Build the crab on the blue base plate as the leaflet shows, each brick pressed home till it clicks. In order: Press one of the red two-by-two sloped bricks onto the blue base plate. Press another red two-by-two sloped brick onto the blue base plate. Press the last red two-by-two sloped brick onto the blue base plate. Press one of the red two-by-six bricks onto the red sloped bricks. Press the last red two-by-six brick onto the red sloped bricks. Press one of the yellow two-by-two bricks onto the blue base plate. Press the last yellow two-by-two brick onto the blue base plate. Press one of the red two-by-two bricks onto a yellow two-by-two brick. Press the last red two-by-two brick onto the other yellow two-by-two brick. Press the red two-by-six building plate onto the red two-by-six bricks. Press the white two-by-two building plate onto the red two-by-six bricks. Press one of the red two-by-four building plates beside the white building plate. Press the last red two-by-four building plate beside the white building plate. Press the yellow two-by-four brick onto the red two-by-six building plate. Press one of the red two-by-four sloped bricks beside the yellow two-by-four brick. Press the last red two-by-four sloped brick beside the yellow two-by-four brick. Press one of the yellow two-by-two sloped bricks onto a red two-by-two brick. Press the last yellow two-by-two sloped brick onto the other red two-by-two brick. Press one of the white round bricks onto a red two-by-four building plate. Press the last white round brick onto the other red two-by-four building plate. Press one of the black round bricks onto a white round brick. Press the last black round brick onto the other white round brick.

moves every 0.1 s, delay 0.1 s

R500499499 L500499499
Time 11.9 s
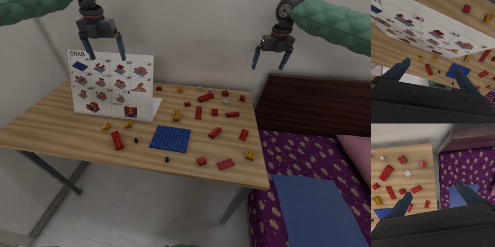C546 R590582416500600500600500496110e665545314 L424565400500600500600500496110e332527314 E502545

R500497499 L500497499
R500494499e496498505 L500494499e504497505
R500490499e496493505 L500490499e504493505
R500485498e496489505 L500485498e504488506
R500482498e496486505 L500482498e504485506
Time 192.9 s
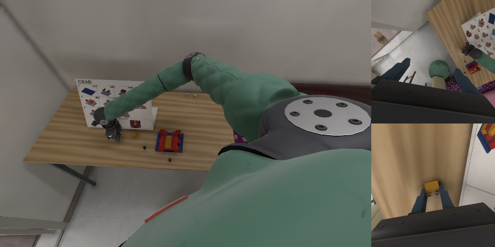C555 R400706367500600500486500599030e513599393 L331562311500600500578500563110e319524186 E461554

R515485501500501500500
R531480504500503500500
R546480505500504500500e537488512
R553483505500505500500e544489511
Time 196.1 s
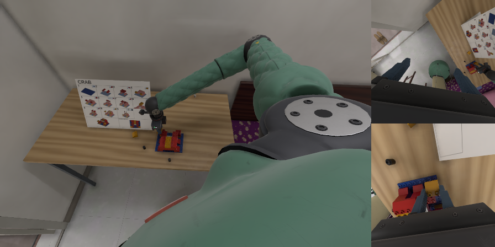C555 R462694374501600500505500600030e574585399 L330562311500600500578500563110e318524186 E461554

R500503500
R500501500
R500499500
hold
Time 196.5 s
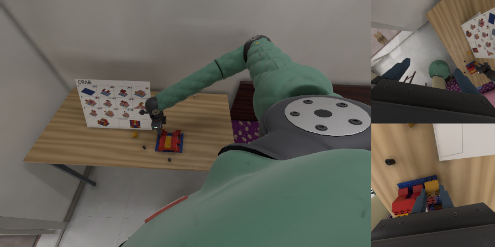C555 R462694375501600500505500600030e574585399 L330562311500600500578500563110e318524186 E461554

R501499499
hold
hold
R501499499500500500510 L507505502500503500460
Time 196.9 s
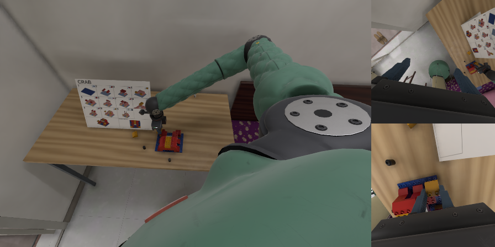C555 R462694374500600500505500600030e574585398 L330562311500600500578500563110e318524186 E461554

R501497499 L513515507500507500460
R501489500 L521528514501513501460
R501479502 L527535519502516501460
R504466512e506482503 L532541521503519501468e497513527
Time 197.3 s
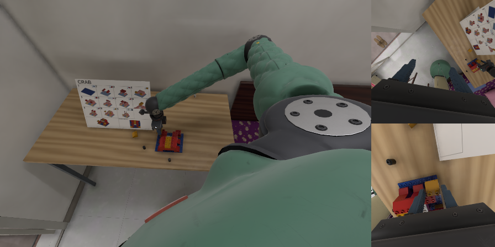C555 R463693374500600500505500600040e575584399 L335568314500600500583500555074e317526189 E461554

R508458522e512476503 L532541521503519502500e497513528
R512457534 L532541521503519501500e498516529
R514463540 L532541521503519501500e499518532
R515468546 L531542521503519501500e499519530
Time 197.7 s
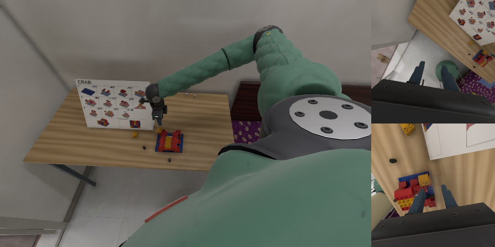C555 R465678383500600500505500600040e582575399 L348586323498600504595500530042e316532198 E461554

R515472547 L531541521504519500500e500520530
R515473548 L531542520504519500500e501523531
R515474548 L531542520503519500500e502523533
R516476549 L531542520503518500500e503523533
